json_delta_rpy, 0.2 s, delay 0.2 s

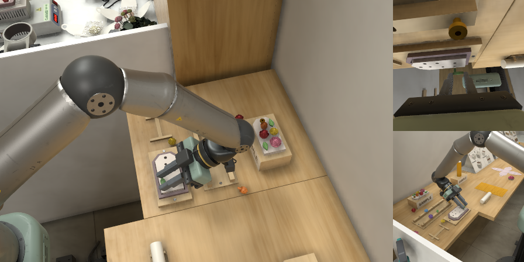R 149 -398 857, 1 82 -58, -100 1 0, 25. Camera -297 -404 1684, 56 -11 -82, -23 -97 -4

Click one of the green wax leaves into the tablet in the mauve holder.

{"arm": {"position": {"x": 0.0, "y": -0.1, "z": -1.5}, "rotation": {"roll": 0.0, "pitch": 0.1, "yaw": -1.0}, "grip": 0.18}}
